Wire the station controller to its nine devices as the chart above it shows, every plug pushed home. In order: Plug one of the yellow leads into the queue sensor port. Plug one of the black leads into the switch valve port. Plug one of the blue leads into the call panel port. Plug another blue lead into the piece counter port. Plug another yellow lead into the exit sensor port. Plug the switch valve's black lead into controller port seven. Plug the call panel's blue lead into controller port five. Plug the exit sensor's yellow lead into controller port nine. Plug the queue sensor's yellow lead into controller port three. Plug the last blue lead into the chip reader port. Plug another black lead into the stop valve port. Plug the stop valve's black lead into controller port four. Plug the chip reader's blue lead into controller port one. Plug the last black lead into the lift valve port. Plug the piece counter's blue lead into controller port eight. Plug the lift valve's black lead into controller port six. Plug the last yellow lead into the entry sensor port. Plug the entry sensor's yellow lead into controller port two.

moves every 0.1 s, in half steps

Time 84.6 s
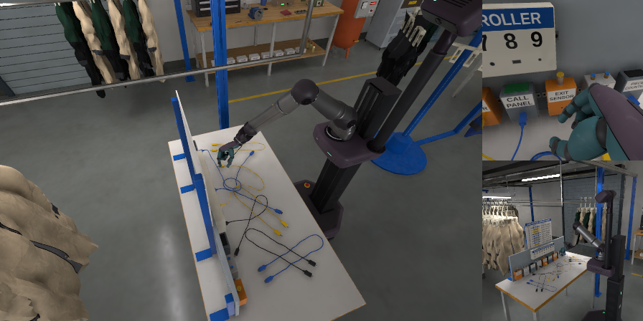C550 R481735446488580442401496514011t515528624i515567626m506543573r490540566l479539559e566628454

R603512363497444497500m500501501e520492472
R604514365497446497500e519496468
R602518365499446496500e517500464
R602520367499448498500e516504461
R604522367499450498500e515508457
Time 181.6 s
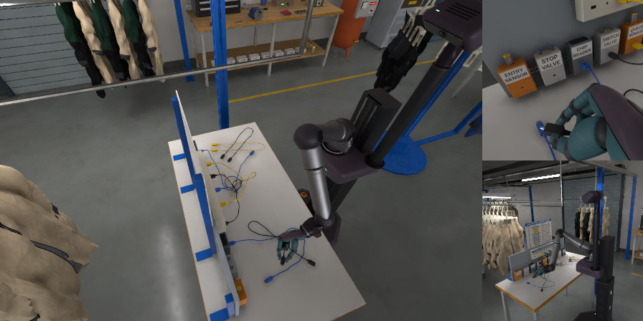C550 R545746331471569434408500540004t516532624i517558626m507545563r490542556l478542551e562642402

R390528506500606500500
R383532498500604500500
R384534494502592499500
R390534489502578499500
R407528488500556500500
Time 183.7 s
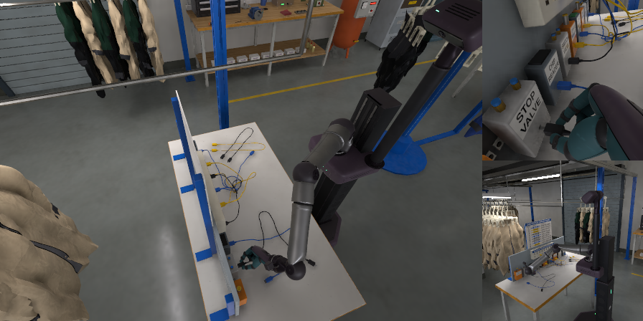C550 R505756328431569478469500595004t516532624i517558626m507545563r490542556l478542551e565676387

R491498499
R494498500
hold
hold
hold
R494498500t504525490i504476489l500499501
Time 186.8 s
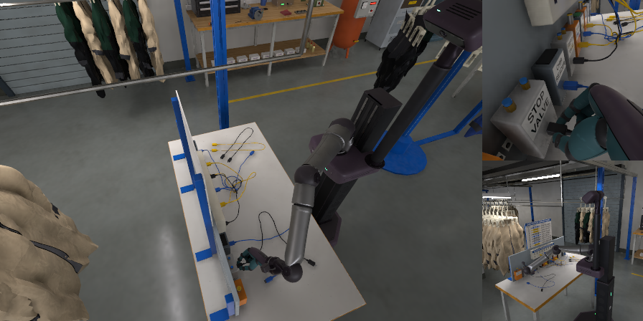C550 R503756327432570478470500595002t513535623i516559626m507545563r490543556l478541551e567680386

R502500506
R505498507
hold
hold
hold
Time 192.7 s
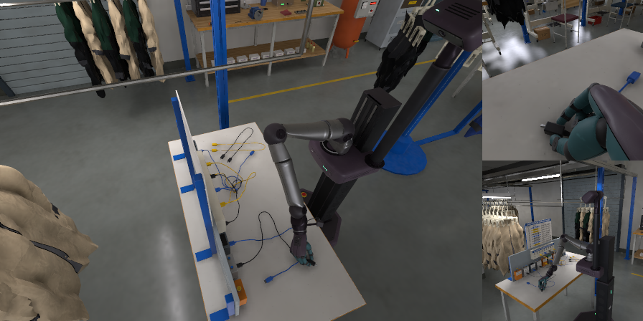C550 R580766333552579467446500416006t515531624i516560626m506544574r490540566l479539559e539664430

Rt499500500i501497499
Rt500506498i501493497m500500499r500500499
Rt501512496i502488496m500500497r500500497l500500497
Rt501509497i501492497l501500497
Rt501507498i501494498m500500497r500500497
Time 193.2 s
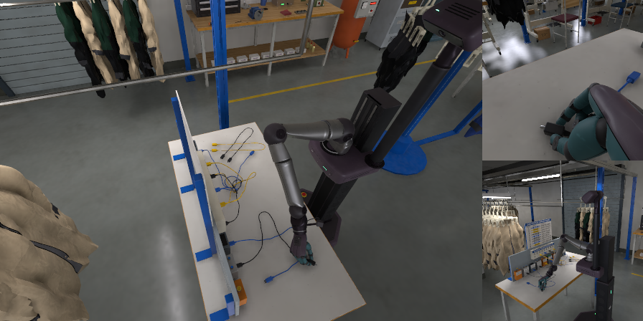C550 R580766333552579467446500416004t515532624i516558625m506544572r491540564l479539557e539664430

Rm500500497r500500497l501501498
Rm500500497l500500498
Rm500500497r500500497l500500498
Rm500500497l500500498
hold
R501496502m500500497r499501498l500501499
R501490502
R501482502
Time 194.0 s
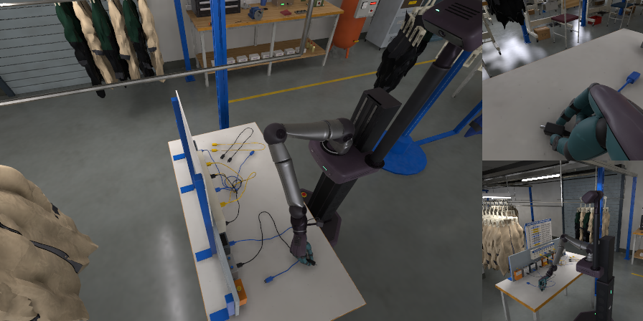C550 R580766333552579467446500416004t515532624i516558625m506544565r490541558l479540553e539663430

R503474501
R503468503r500502499l500501499
R503474503
hold
hold
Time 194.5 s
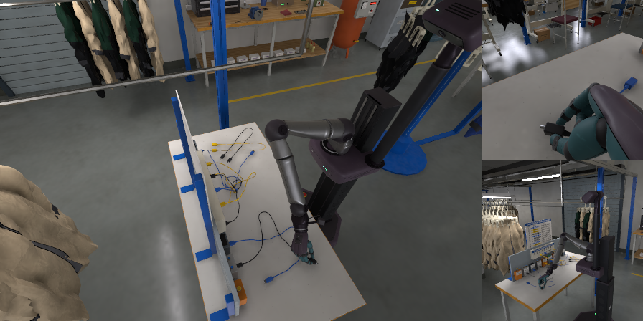C550 R580761333552579467446500416004t515532624i516558625m506544564r490542557l478542552e540659430

hold
R501498502
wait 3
R494470508500508500500
R485440518500520500500e519430512
R467410539500540500500t502507498e536386519
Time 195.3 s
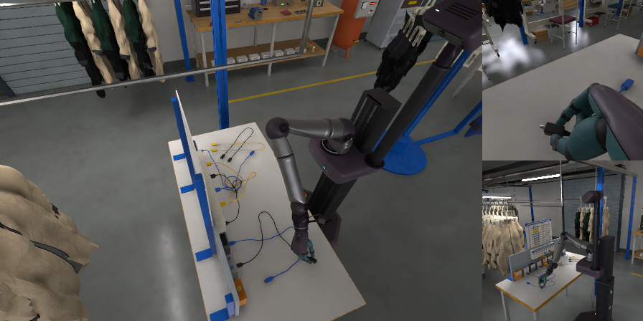C550 R580759334552579466445500417004t515532624i516558625m506544564r490542557l478542552e541655431

R449398560501560502500e553362526
R430398579501576502500t502508498
R416404593503586501500t502509498i501492498m500501499
R405414598503590501500t501511497i501490497r500500499l500500499
R400422602503592501500t501512497i502488496
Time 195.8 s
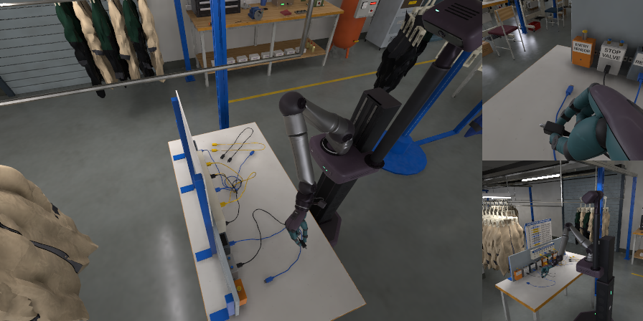C550 R565739347529579446411500453004t517532624i516559626m506545564r490542557l478542552e553628437

R394432602501592502500t501513496i502486495m500500499r500501499
R391436601501592502500t501514495i503485494
R389442600500592500500
R385446597502590499500e561446513
R384450593502590499500e548460509
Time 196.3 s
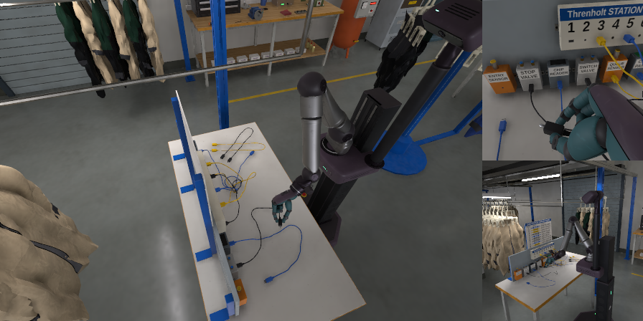C550 R545727364496579439400500507004t517533624i517558625m506545563r490543556l478542551e567612441

R379454591502590499500
R375460585502592499500
R373464580502590499500
R367470574502590499500
R366474565502588499500
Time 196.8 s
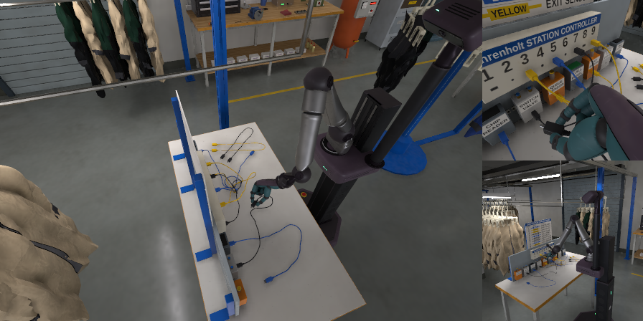C550 R516718383459580456426500568004t517533624i517558625m506545563r490543556l478542551e571609441

R368484552500582500500
R377492536500572500500
R396500519500554500500t501512497i501488496
R417504505500534500500t500507499i500492498
R448504501500518500500t500506499i500494498
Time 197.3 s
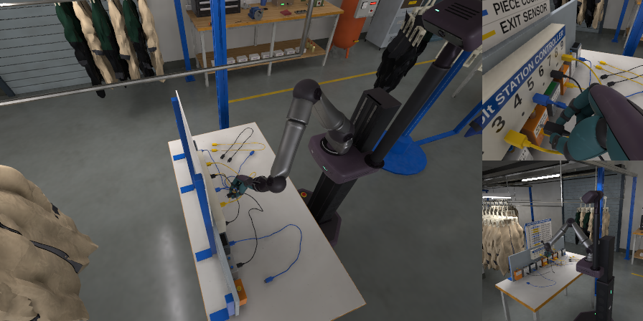C550 R492717390445580478463500593004t517532624i516559626m506545563r490543556l478542551e562618435

Rm500500501
Rr500499501l501500501
hold
hold
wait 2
R494500502500498500500
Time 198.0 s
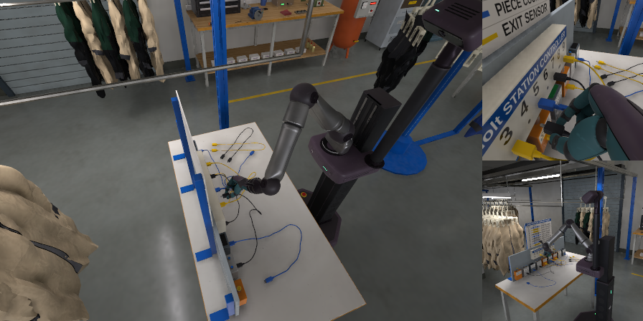C550 R489717390444580480467500594005t516532624i516559625m507545564r490542557l479542552e560620434

R487500500500494500500
R484500501500492500500
R483500500500492500500
R483500500500494500500
R484500497
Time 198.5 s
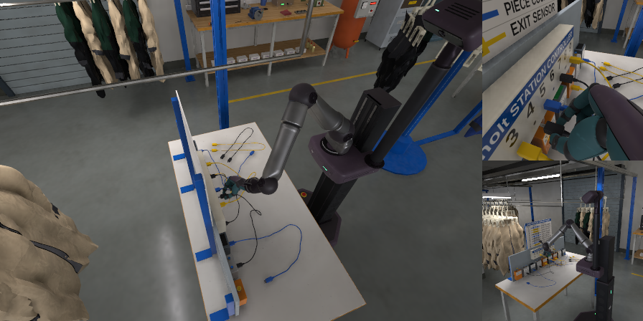C550 R486718390445580478463500593005t516532624i516559625m507545564r490542557l479542552e559621435

R487500498
R487498498
R489498499
R491498499
hold
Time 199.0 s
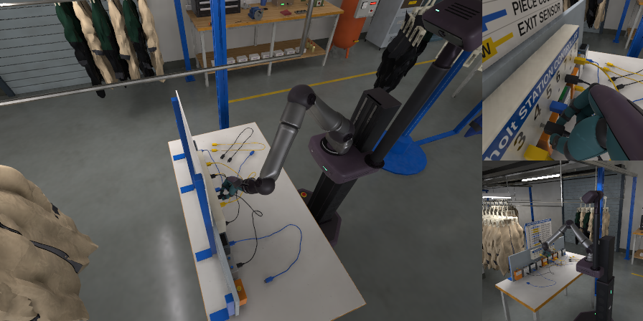C550 R483718389445581478462500593005t516532624i516559625m507545564r490542557l479542552e558622435

R496498499t501507498i501492498
Rt501509497i501491497
Rt502510497i502489497r499501499l500500499
Rt502511497i502487496m500500499
Rt502513496i502486495
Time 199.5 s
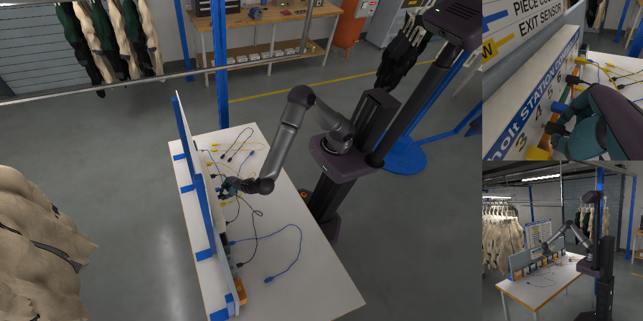C550 R483718389445581478462500593004t515533624i516559626m507545563r490543556l478542551e558623435

Rt502518494i503481493
R497500497t504528488i506472486m500500501
R494500496t505532485i507468483
R493500492t505532485i507467483m500501500
R491500493m500500499
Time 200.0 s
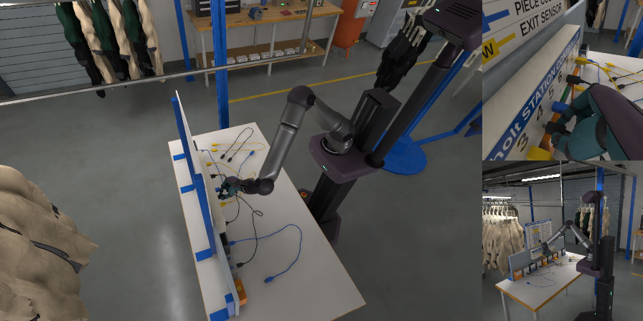C550 R482718389445581478463500593002t515534623i516559626m507545563r489543556l478542551e557623434

Ri507467482
R494498494i507466482
hold
hold
hold
R491498493
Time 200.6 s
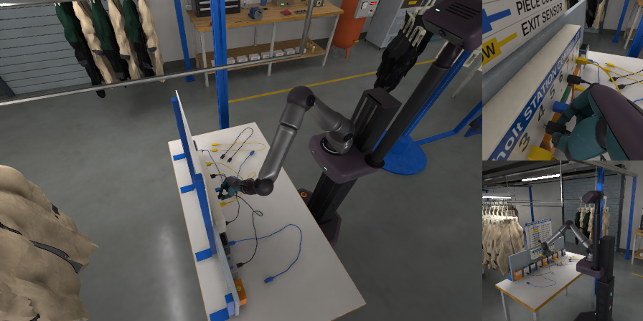C550 R482718388445581478463500593002t515535623i516559626m507545562r489543556l478542551e557624434

R488498489
R485498486
R484498484
R484500484
hold
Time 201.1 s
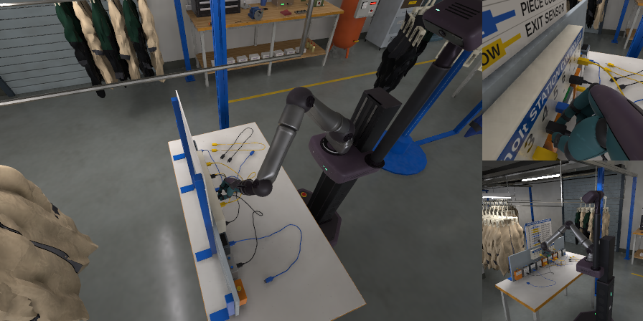C550 R481718388445581479463500593002t515535623i516559626m507545562r489543556l478542551e557624433

hold
hold
R496500495
R501500497
R504500501
R508500504
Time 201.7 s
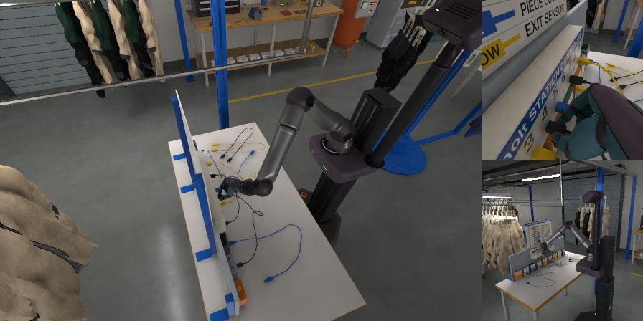C550 R481718388445581478463500593002t515535623i516559626m507545562r489543556l478542551e557624434

hold
hold
Rt503531485
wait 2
R503498501t501516494i503481493
R500498500t501500500i500499500
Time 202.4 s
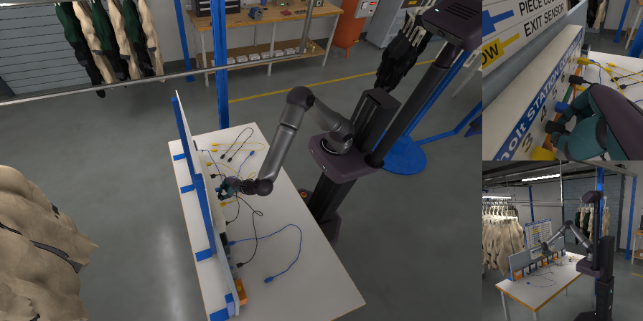C550 R481718388445580478462500593002t516534623i516559626m507545562r489543556l478542551e557623434

Rt500498500i500502500
R504494499t500496500i500504500
R520476497t500494500i500506499m500500502r500499502l500499501
R539454491i499506499m500497504r500500504l500499504
R561444462t499498501m500500505r500499504l500499503
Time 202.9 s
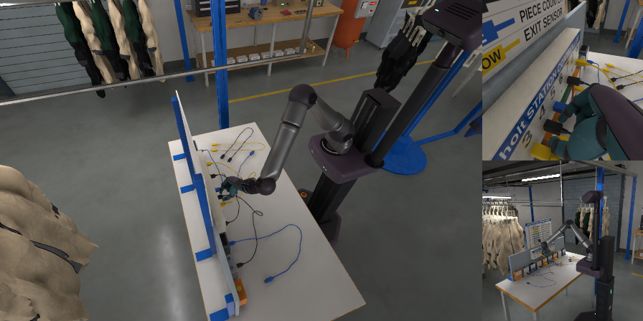C550 R483715387445580477462500593012t516528624i515567625m507544564r490542558l478541553e559621434

R576448427498498501500i499501500m500500504l501499505e527484474
R584472395i500499500m499502505r501497504e516506448
R587496377m499500506r501498504l500500503e509526427
R589520372501498502500i501498500l500500502e503540412
R592536375i500498500m500499503r500500502
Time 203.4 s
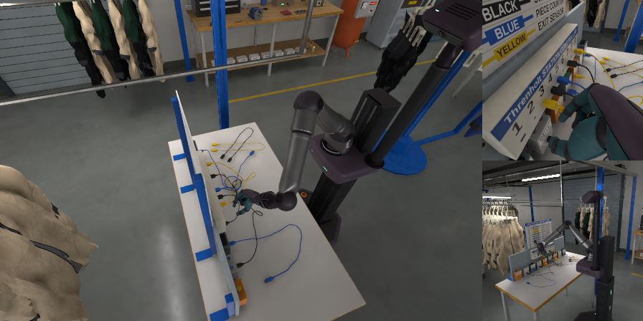C550 R500711365445580477461500592012t515528624i515567625m506544573r491540564l478540558e563622425

R599550381m500500502r500500502l501499502
R601558387
R603566395
R605572400498498501500
R608578408
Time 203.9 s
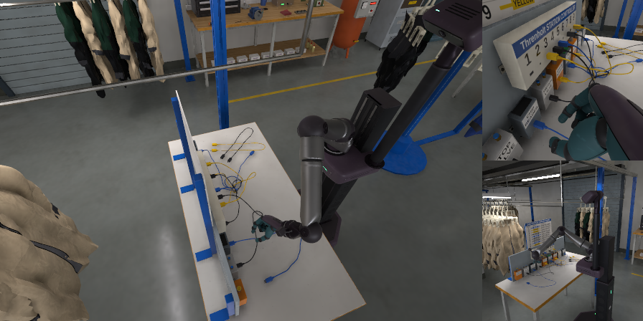C550 R520724343444580476461500592012t515528624i515566625m506544574r491540566l479539560e565634405

R609584412499498503500
R609588416
R604592422
R594592429498498501500
R580590438
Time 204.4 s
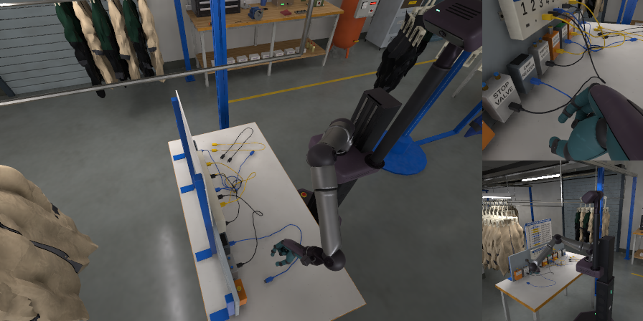C550 R540741326444579476460500592012t515528624i515566625m506544574r491540566l479539560e573651387

R554580449
R532566464
R514542478
hold
hold
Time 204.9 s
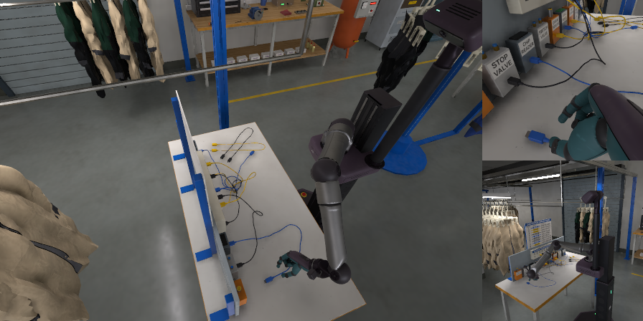C550 R545752320444579475460500592012t515528624i515566625m506544574r491540566l479539560e579663380

hold
hold
R485508494t500496500i500503500
R470516487
R456522483t500497500
R454524482
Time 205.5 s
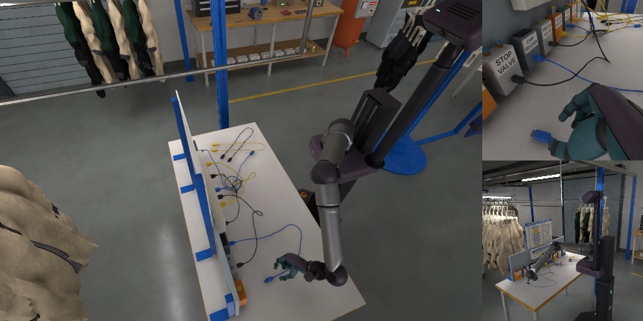C550 R541754318444579475460500591017t515524625i515569625m506544574r491540566l479539560e579666379

R459520485
R468518488
R480524492
R490534497
R496540501
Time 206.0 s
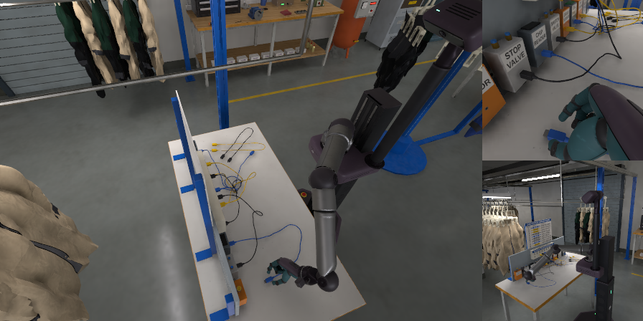C550 R535759315444579475460500591017t515524624i515569625m506544574r491540566l479539560e579674378

R499540503
R499532503
R501524502
hold
hold
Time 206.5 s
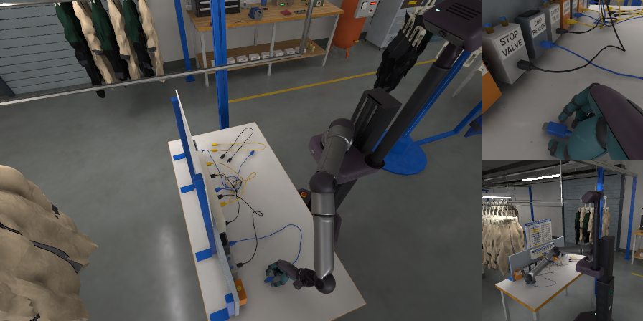C550 R535765315444579475459500591017t515524624i515569625m506544574r491540566l479539560e580679377

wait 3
R501500504
hold
hold
Rt500506500i500495500
hold
Ri500495500
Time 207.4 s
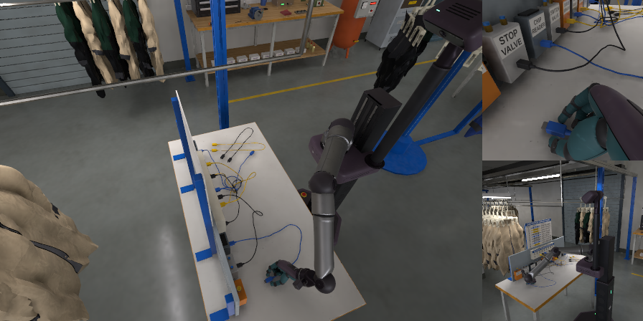C550 R535766315444579475459500591010t516529625i515566626m506544574r491540566l479539560e580679378

R501498504t499505500i500494500
Rt499504500i500494500
Rt499505500i500494500
Rt499505500i501493500
Rt500505498i501494498l500500499
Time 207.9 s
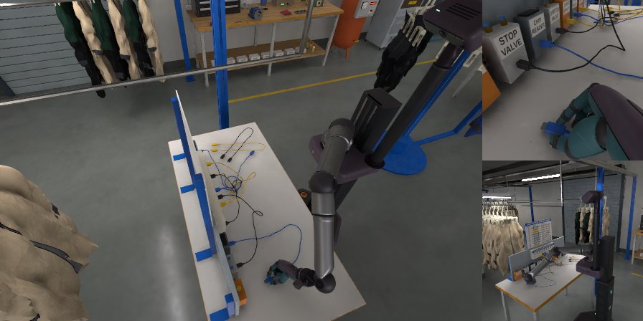C550 R535766316444579475459500591004t516533625i516560627m506544574r491540566l479539560e580679378

Rt500510496i502489495m500500497r499501498l500500498
Rt501514495i502486494r500500497l501500497
Rt500510497i501492497m500500497r500500497
Rt500508498i501494499m500500497r500500497l501501497
Rm500500497r500500497
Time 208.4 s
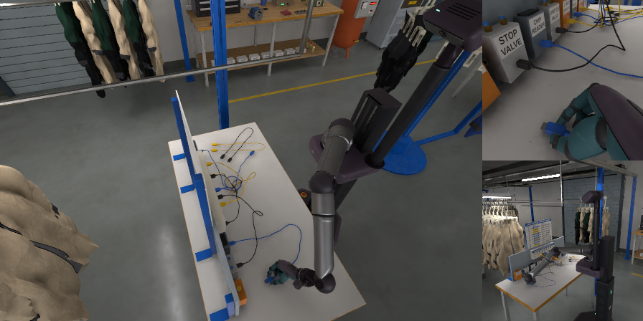C550 R535766315444579475459500591004t516533624i516559626m506544570r490540562l479539556e580679378

Ri501493498m500500497r500500497l500500498
Rm500500497r500500497l500500498
hold
R500482506m500500497r500501498l500501498
R499454511
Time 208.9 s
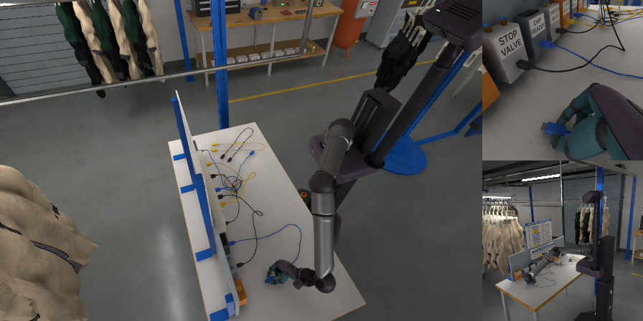C550 R535765316444579475459500591004t516533624i516559626m506544566r491540558l479540553e580678378

R494420525
R488390544500502500500m500500499r499501499l500501500
R480376566
R473372588501504502500r499501499l500501500
R466378603t501510497i501491497m500500499r500501499l500500499
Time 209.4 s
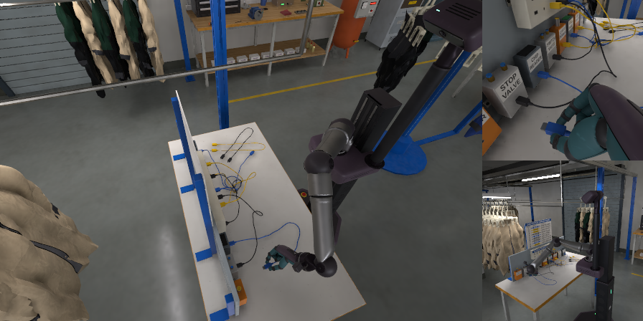C550 R532744326444579475460500592004t516533624i516559626m506544565r490542557l478541552e573658385

R459386614503506501500t501511496i501489496l500500499
R451394621502506499500t501513496i502488496m500501498r500501499
R443404623502506499500t501514496i502486495
R431412623502506499500t502516495i503485494r500501499
R418422619502506499500
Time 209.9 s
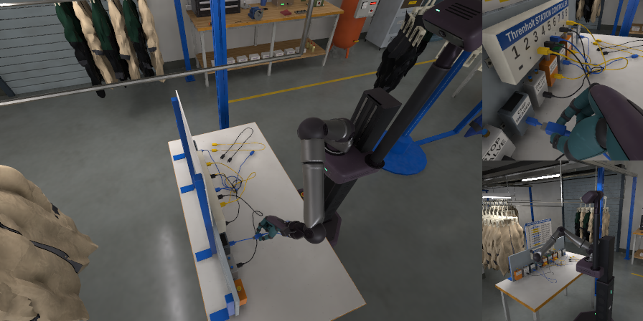C550 R522726347443579477463500593004t516533624i516559625m506545563r490543556l478541551e565635404

R408436606502506499500t501513496i502487496
R398454584500506500500t501508498i501492498l500501499
R399472556t501507498i500494498
R411490529500504500500m500499501r500500501l501500500
R434498510l501499501
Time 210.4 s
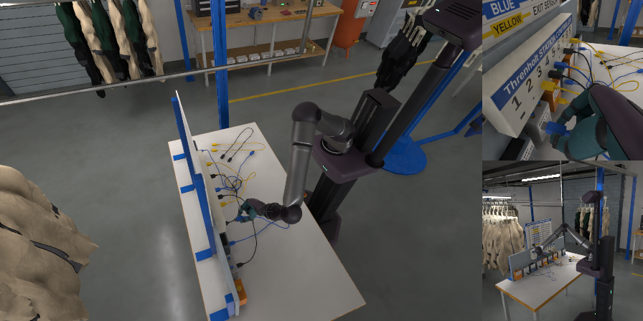C550 R502718362442579480466499594004t516533624i516560626m506545563r490543556l478542551e561628417

R461500503
hold
R494498502501500502500
hold
hold
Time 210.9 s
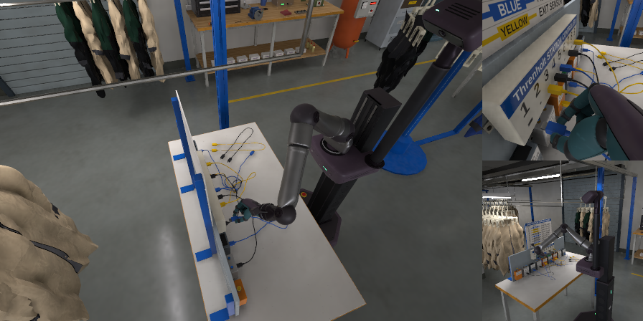C550 R498718362442579480467499594004t516533624i516560625m506544564r490543557l478541552e559630417

hold
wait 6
R496498501501500497500
R489498499502498495500
R482496498504498492500
R480496496504500492500
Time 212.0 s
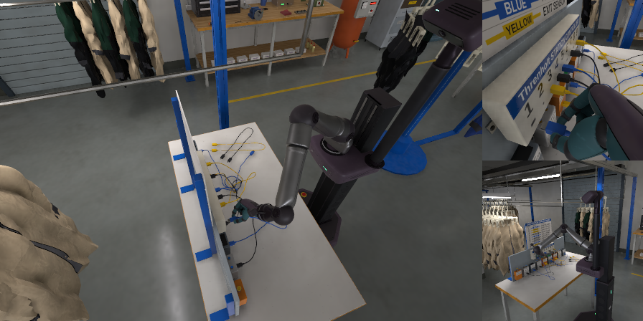C550 R496718361444581481466498594004t516533624i516560625m506544564r490543557l478541552e559631417

R482496498504500492500
R484498497
R487498498
R487498498
R489498498
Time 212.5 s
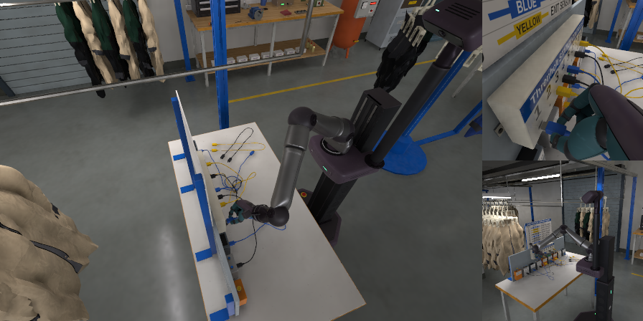C550 R493718361447583483466498594004t516533624i516560625m506544564r490543557l478541552e558633416

R491498499
R494498500
hold
Rt501508498i501490497
Rt502509497i502489496r500500499
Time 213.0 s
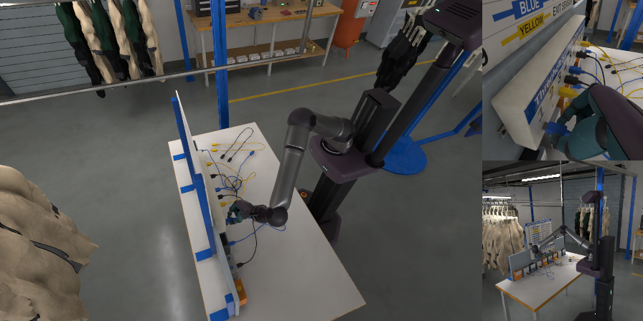C550 R492718360447583483466498594003t515534624i516560625m506544564r490543557l478541552e557634416

Rt502511497i502487496
Rt502513496i502486495m500501499
Rt502515496i502485495l500501499
Rt503515495
R498500501t504522492i504478491
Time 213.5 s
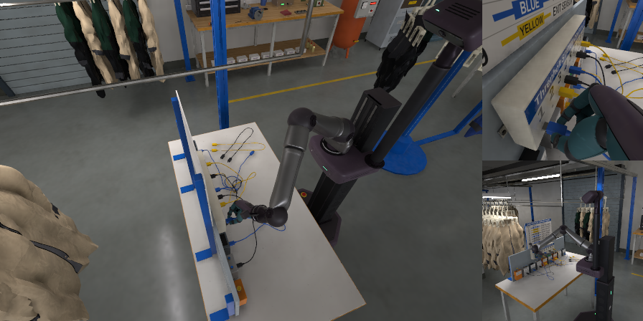C550 R492718360447583483466498594003t515534624i516560625m506545563r490543556l478542551e557634416

R494500496t505532485i507468483m500499501l500500501
R492500494i507467483
Rt505532485
R492498496i507467482m500501499l501500500
hold
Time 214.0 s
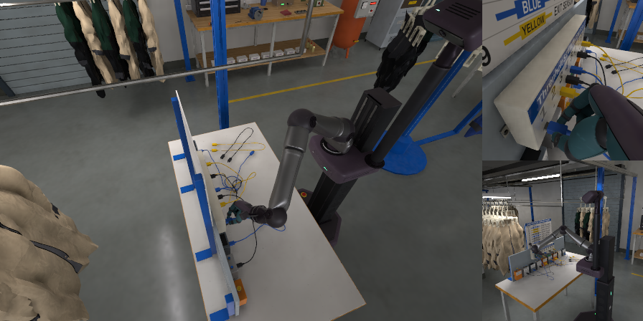C550 R492718360447583483466498594002t515535624i516560625m506545563r490543556l478542552e557635415

hold
hold
R492500496
R489500493
R484500491
R483498489
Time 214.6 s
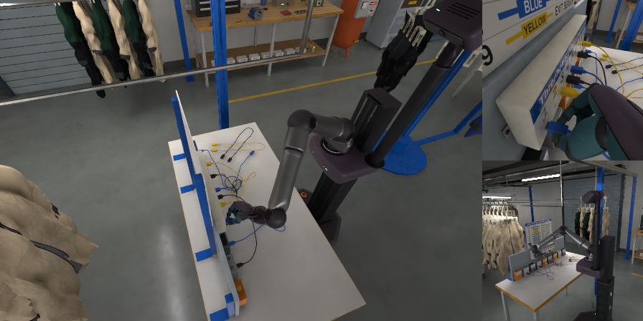C550 R491718359447583483467498594002t514536623i516560625m506546563r490543556l478542551e557635415

R483498489
Rt505531485
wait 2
R495500498
R501500502
R504498505
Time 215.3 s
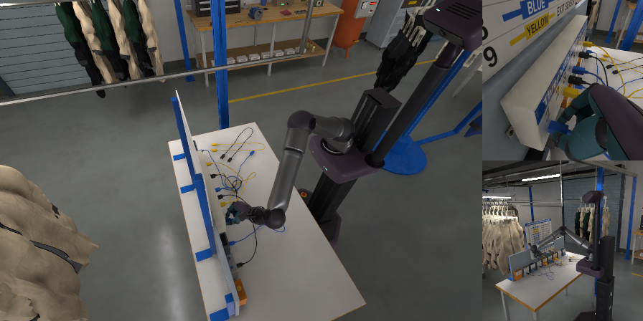C550 R490718359447583483467498594001t514536623i515561625m506546563r490543556l478542551e557636414

R506498506
hold
hold
Rt503528487i506469485l500500499
Rt502521492i505476490m500500499r499501499
Rt501514495i503483494
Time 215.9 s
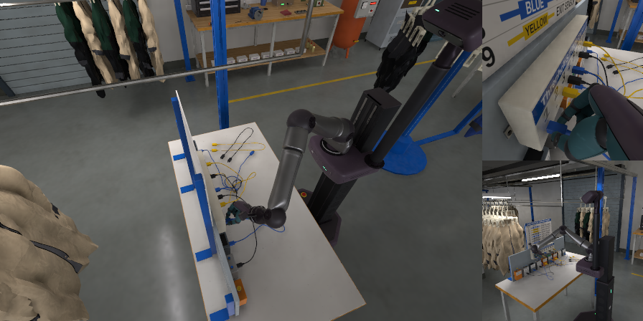C550 R491718359446583483466498594003t515535624i515560625m506546562r490544556l478542550e557635415

hold
Rt501512496i503486495
R501498502t500504499i501495499
Rt500499500i499501500
R498498501t500497500i499503500
R501494504t500496500i499505500
R514478521498498501500t500494500i500505499m500500502r500500503l501498504
R525460547499494503500t500496500i500503499m500499505r500498504l500499503
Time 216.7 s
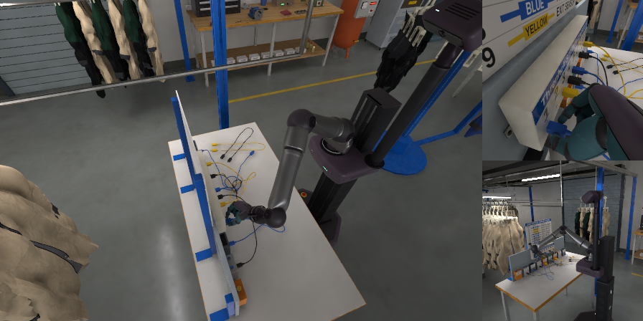C550 R491717359447583482466498594010t515530624i515566626m506545562r489544556l478542551e557634416

R530454587499488503500i500501500m500498509r501497507l501498506
R526460624499482503500i500499500m500500507r500499503l500499503
R521478652498480501500m500500506r500498504
R513494665500478500500m500499504r500499503l500500502
R508510669500478500500m500499503r500499503
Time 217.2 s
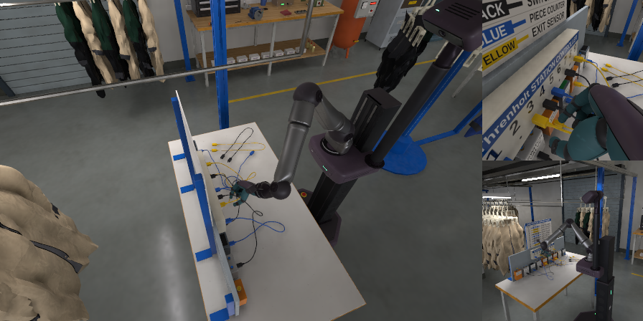C550 R495711382447581475456498590012t515528624i515566625m507544572r490540563l478540557e563617435

R502518671500478500500r500500502
R498526672498480501500r500500502l501500502
R496530671498480501500r500500501
R495536669498480501500
R492540668498480501500
